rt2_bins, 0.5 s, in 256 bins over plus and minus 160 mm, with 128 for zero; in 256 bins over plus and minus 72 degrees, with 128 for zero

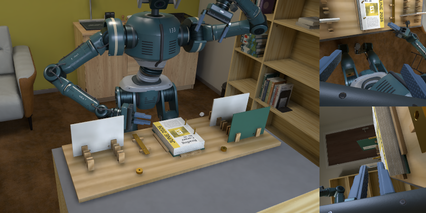R 372 -122 914, 43 90 -4, 1 -5 -100, 18. L 293 166 1268, 11 -41 -90, -21 -90 38, 110. Base. Camera 1456 -484 1609, -82 31 -48, 32 94 6

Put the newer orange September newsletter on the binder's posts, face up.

0 138 133 191 114 112 145 171 128 128 128 128 128 128 0 128 128 128
